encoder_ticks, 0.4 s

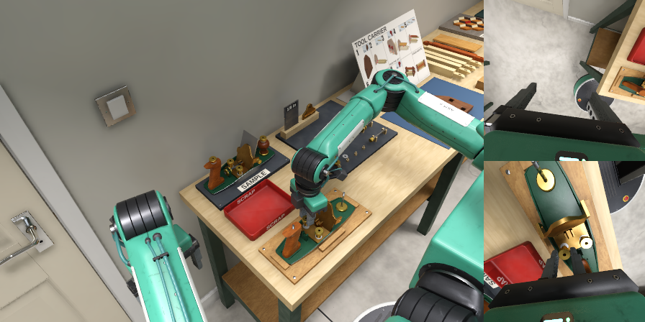R joints 101 4 -93 100 -80 86 -157, 457 111 69, 0 0 -100, -95 31 0, 24. L joints 161 73 -138 98 110 -109 20, 463 528 259, 0 0 -100, 0 -100 0, 110. Torso joints 508. Base. Camera 90 627 894, 56 -46 -69, -69 -72 -9
3194,2098,989,3181,1140,3026,258,24,3884,2878,472,3165,3300,813,2279,110,508,0,0,2048

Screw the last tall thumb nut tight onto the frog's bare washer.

3187,2097,983,3182,1132,3021,259,0,3884,2878,472,3164,3300,814,2278,110,508,0,0,2048
